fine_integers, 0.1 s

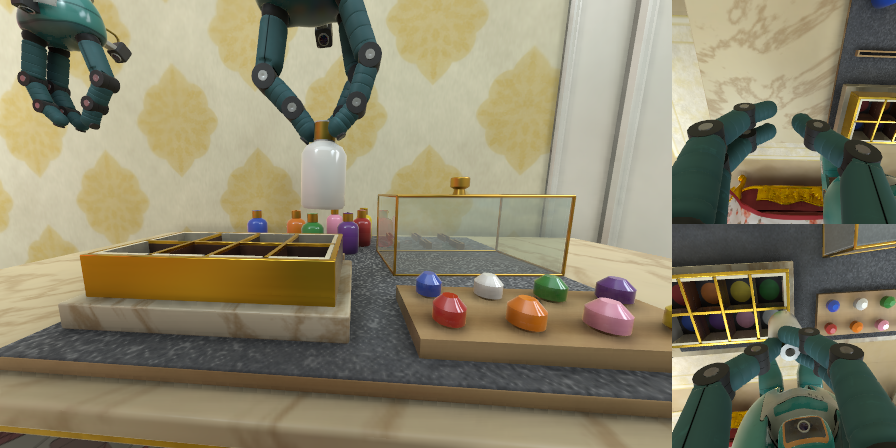R 384 41 978, 0 -7 -100, 1 -100 7, 2, tips 0 -10 145, 12 3 146, -12 16 147. L 465 375 1020, 0 0 -100, -1 -100 0, 13, tips 0 16 146, 12 -14 147, -12 -14 147. Base. Head 5 8. Camera 181 8 919, 99 9 -14, 9 -100 0
38393,4053,97829,30729,132,-3,233,0,-987,14482,1151,285,14592,-1152,1625,14690,46523,37549,102008,31368,-192,72,1295,0,1571,14581,1151,-1435,14675,-1152,-1433,14678,0,0,0,874,1396

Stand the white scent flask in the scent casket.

37155,5556,95729,30775,138,-49,0,0,94,14006,1152,253,14593,-1151,42,14018,46547,37529,101995,31364,-193,78,1292,0,1567,14586,1151,-1447,14670,-1151,-1444,14674,-1,-10,0,856,1392
